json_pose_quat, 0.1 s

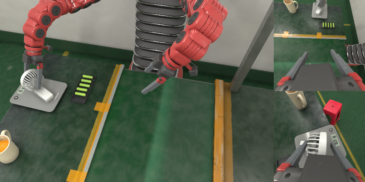R 663 -470 833, 51 -10 -85, -42 -90 -14, 80. L 684 48 1009, -5 -52 -85, -99 -9 11, 80. Camera 1211 127 1652, -59 -13 -80, -21 98 0
{"right": {"position": [0.663, -0.470, 0.833], "rotation": [0.009, -0.936, 0.225, -0.271], "gripper": 0.080}, "left": {"position": [0.684, 0.048, 1.009], "rotation": [0.218, 0.719, -0.640, 0.162], "gripper": 0.080}}

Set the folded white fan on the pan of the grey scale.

{"right": {"position": [0.663, -0.470, 0.832], "rotation": [0.010, -0.936, 0.225, -0.272]}, "left": {"position": [0.684, 0.048, 1.008]}}
